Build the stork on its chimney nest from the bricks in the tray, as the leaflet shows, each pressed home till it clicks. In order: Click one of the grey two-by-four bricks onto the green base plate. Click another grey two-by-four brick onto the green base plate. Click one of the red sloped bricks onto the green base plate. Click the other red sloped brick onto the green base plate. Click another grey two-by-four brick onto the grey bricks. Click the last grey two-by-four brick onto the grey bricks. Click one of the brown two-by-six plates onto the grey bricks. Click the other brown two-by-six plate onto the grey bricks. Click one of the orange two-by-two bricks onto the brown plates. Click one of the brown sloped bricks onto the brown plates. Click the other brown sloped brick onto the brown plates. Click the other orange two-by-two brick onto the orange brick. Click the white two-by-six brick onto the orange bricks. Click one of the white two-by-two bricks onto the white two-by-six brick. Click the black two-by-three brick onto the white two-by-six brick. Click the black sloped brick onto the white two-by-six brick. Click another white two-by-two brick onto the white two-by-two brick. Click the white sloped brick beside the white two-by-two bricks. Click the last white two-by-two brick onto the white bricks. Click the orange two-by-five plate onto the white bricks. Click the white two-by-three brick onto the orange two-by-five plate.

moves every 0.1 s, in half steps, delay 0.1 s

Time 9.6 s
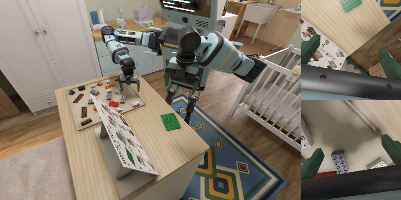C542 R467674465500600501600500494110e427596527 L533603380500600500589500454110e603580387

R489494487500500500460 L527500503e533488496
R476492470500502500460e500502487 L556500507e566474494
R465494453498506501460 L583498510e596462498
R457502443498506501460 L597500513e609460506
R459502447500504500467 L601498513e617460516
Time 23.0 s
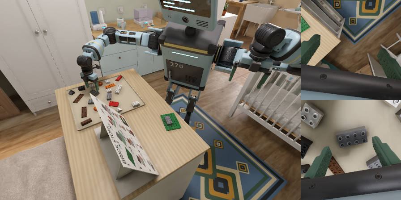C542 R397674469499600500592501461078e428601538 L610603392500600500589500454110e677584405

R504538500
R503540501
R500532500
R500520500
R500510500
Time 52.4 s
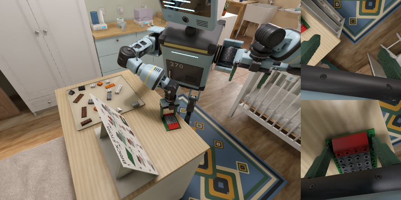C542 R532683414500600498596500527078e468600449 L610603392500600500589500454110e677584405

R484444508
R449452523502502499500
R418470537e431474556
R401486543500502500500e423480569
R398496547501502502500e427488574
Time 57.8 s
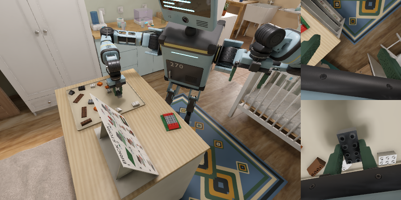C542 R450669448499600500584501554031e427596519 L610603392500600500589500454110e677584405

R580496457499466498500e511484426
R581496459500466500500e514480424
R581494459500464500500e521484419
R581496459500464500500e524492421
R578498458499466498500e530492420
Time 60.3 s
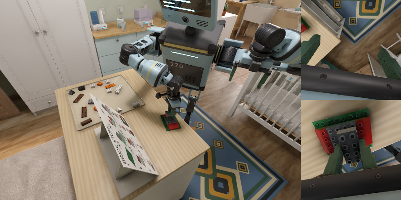C542 R534671407500600500473500596031e471596448 L610603392500600500589500454110e677584405

R499522503
R499526503
R498522501
R500516500
R500512500e504498499
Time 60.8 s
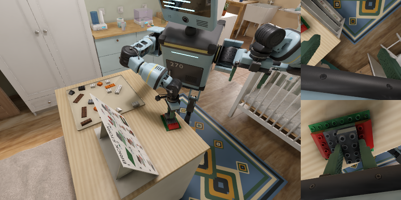C542 R534676407500600500473500596031e471599448 L610603392500600500589500454110e677584405

R500510500e504498499
R500508500
R500514500
R500522500
R500528500
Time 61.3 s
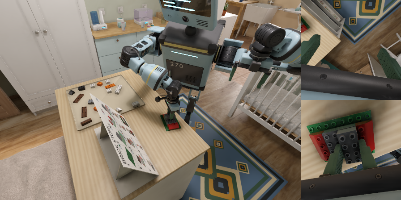C542 R534678407500600499473501596031e472599447 L610603392500600500589500454110e677584405

R500532500
R500530500
R500528500
R500518500
R500506500
R500504500
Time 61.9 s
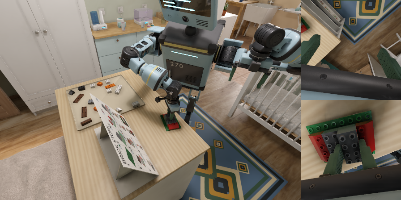C542 R534679407500600499473501596031e472600447 L610604392500600500589500454110e677584405

hold
hold
hold
R500500500500500500500
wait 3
R500500500500500500540
R500500500500500500540
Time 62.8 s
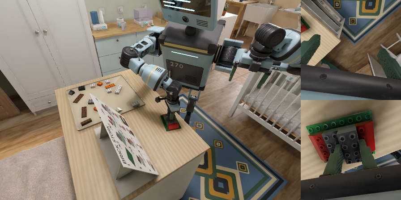C542 R534679407500600499473501596031e472600447 L610603392500600500589500454110e677584405

R500500500500500500540
R500500500500500500532
hold
hold
hold
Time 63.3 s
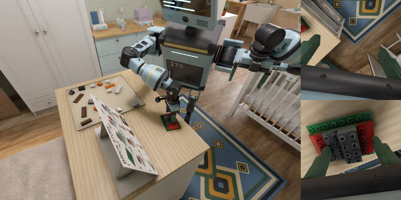C542 R534679407500600499473501596078e472600447 L610603392500600500589500454110e677584405

R500480500500502500500
R499452503500506500500
R474444510500516500500
R442454517500528500500
R417474525502534499500e435474548
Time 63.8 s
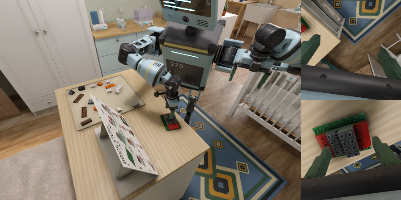C542 R530670408499600499482501598078e469595449 L610603392500600500589500454110e677584405

R404490529502536499500e429482556
R402500530500536500500e431494560
R402502530500536500500e436498562
R402502528500536500500e438498568
R400502529500536500500e446500567
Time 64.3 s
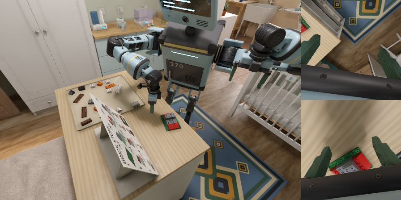C542 R504668416500600499516501599078e450592464 L610603392500600500589500454110e677584405

R400502531503536501500e449500570
R400502531503536501500e456498570
R402504530500536500500
R402502530500536500500
R400502531501536502500
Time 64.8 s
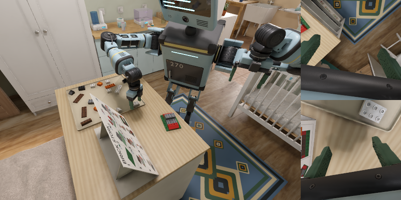C542 R477668423500600499548501588078e436592484 L610603392500600500589500454110e677584405

R400502529501536502500e475504565
R402502528500536500500e480504561
R402502530500536500500e483506562
R402504530500536500500e486510554
R402506530500536500500e490510547
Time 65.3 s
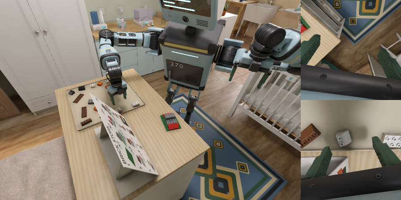C542 R450668431500600499575501566078e429594502 L610603392500600500589500454110e677584405

R400506531503536501500e492510541
R402500530501534502500e494508536
R402504530500536500500e496508534
R402504530500536500500e497506527
R402504530500536500500e498506518
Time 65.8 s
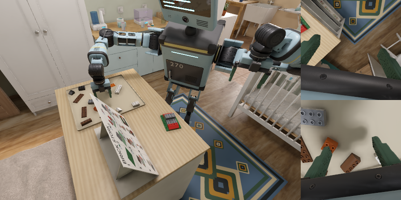C542 R423670438500600500593500538078e427596513 L610603392500600500589500454110e677584405

R406504529500534500500
R425514522501530502500
R448526515501524502500
R473522508501514502500
R490508502
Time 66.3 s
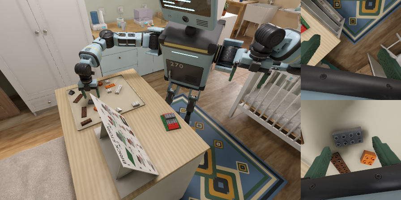C542 R403674444500600501599500511078e427599515 L610603392500600500589500454110e677584405

hold
hold
R500514500
R500530500
R500538500
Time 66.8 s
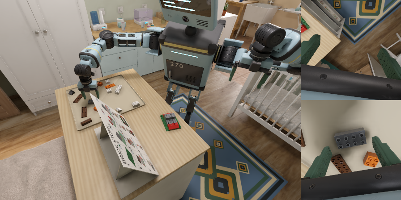C542 R403676444499600501599501510078e427600515 L610603392500600500589500454110e677584405

R500538500
R500532500
R500520500498502501500
R500508500
R500504500500500500500
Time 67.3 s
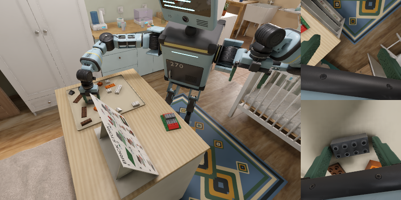C542 R403684444499600500600501510078e427603513 L610603392500600500589500454110e677584405

hold
R500500500
R500500500500500500460
R500500500500500500460
R500500500500500500460
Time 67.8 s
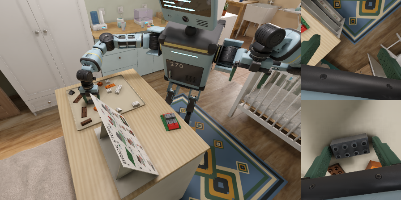C542 R403684444499600500599501510071e427603513 L610603392500600500589500454110e677584405

R500500500500500500460
R500494500500500500490
R500470500500500500490e500482504
R506446498500500500490
R529436491
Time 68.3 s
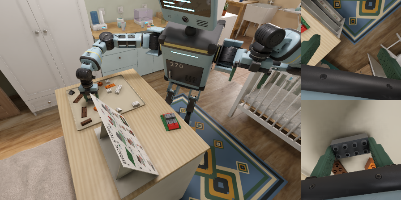C542 R403680444499600500600501510063e427602513 L609603392500600500589500454110e677584405

R555440482500496500500
R581462470
R596486464499496498500e503486484
R599496463499496498500e504486475
R599496463500496500500e504490466
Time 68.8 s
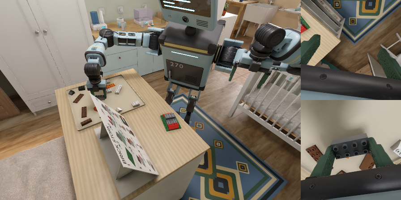C542 R422669437499600500599501513063e427597514 L610603392500600500589500454110e677584405

R602496464502496499500e506492459
R602494464499496498500e508490454
R603496461499496498500e512488446
R602498464500496500500e515486443
R602496464500496500500
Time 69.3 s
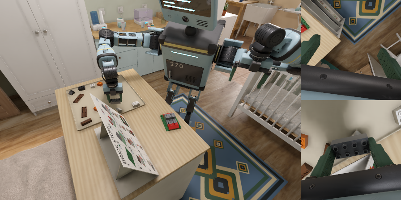C542 R450669428499600500599501516063e429594502 L610603392500600500589500454110e677584405

R602496464499496498500
R602498464499496498500
R599496463500496500500e532488430
R601496462500496500500e538488426
R604496463500496500500e543494426
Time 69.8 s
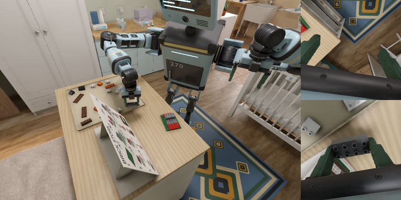C542 R477668419499600500598501520063e436591484 L609603392500600500589500454110e677584405

R602498464499496498500e549498426
R601498462499496498500e554494428
R602500464500496500500e558498431
R602498464498496501500e563500434
R599498463497496499500e570502435
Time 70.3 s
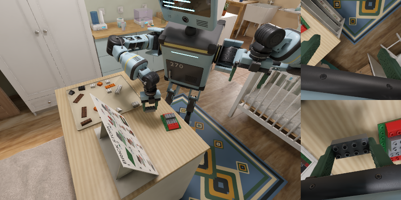C542 R505667410499600500597501523063e451590464 L610603392500600500589500454110e677584405

R602500464499496498500e573508438
R600498465500496500500e577506443
R594500467500496500500e577508450
R574508475e559512465
R551520483e544518475
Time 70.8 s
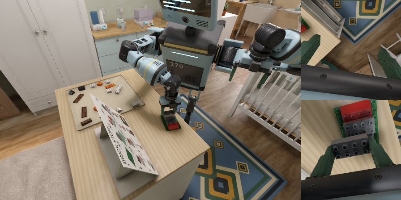C542 R532667401499600499596501527063e471591449 L610603392500600500589500454110e677584405

R522520492e521514488
R505514496e509506495
Re500502500
R500504500
hold
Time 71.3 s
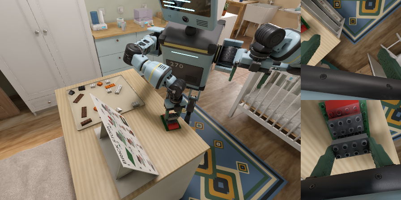C542 R536671399499600499596501527063e477594445 L610603392500600500589500454110e677584405

hold
hold
R497504499
R497510497
R497522497
R499532498
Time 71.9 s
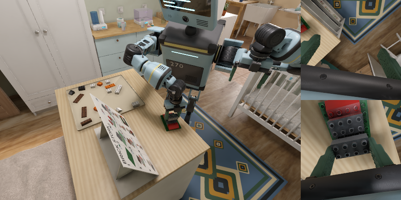C542 R536672399499600499596501527063e477595445 L610603392500600500589500454110e677584405

R500528500
R499516503
R499508503
R501508502
R500514500
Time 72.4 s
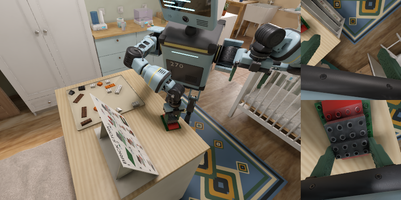C542 R536678399499600499596501527063e477599445 L610603392500600500589500454110e677584405

R500520500
R500528500
R500532500
R500528500
hold
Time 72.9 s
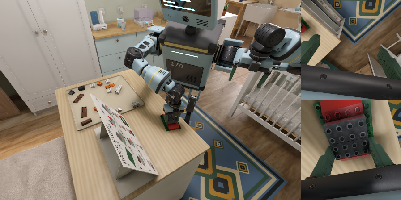C542 R536679399499600498596501527063e478600445 L610603392500600500589500454110e677584405

R500516500
R500506500
R500504500
hold
hold
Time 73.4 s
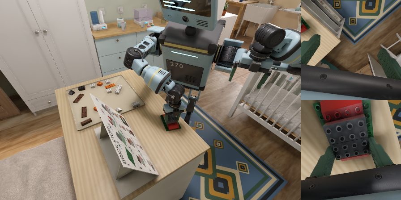C542 R536679399499600498596501527063e477600445 L610603392500600500589500454110e677584405

hold
R500500500500500500500
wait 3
R500500500500500500540
R500500500500500500540
R500500500500500500540
R500500500500500500531
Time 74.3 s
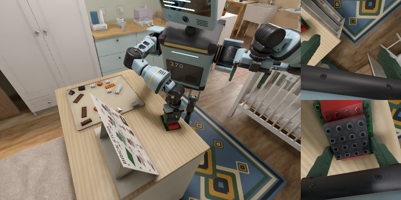C542 R536679399499600498596501527079e477600445 L610603392500600500589500454110e677584405

hold
hold
R500498500
R500478500500498500500
R496450501500496500500
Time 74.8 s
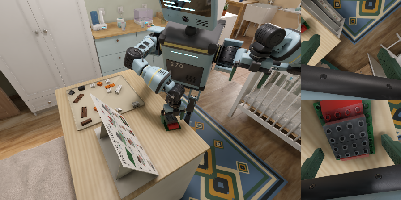C542 R536679399499600498596501527110e477600445 L610603392500600500589500454110e677584405

R470444511500490500500
R436456524502484499500
R410476534502480499500e424478548
R398492536500480500500e420486555
R395500539500480500500e421494562
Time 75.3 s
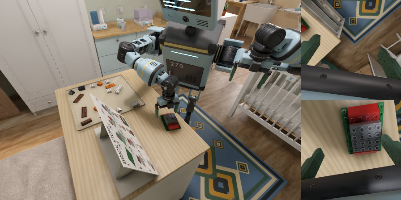C542 R524668403500600499593501537110e466593452 L610603392500600500589500454110e677584405

R397502539502480499500e425500567
R394500537500480500500e430498571
R394502537501482502500e437498573
R395504539501482502500e444506572
R395502539502480499500e449506575
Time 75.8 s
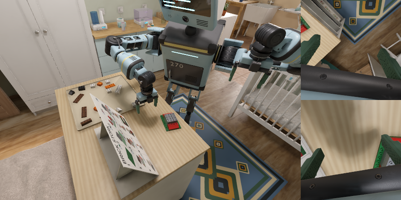C542 R495668413500600499584501554110e445592470 L610603392500600500589500454110e677584405

R395502539502480499500e454504577
R394502537500480500500e460504577
R394504537501480502500e466508575
R396502537501480502500e473508570
R395504539501480502500e477510569
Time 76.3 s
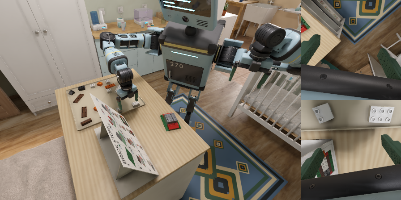C542 R466668423500600499572500569110e433594491 L610603392500600500589500454110e677584405

R395504539500480500500e481508565
R397504539500482500500
R396502537500482500500
R395506539501480502500
R395504539501480502500
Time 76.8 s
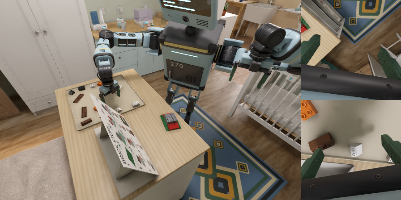C542 R438669432501600500559500581110e428597508 L610603392500600500589500454110e677584405

R395504539501480502500e496506529
R394504537500480500500e498504522
R396504537500480500500e499504513
R397504539501480502500e499506509
R397506539501480502500e500508500
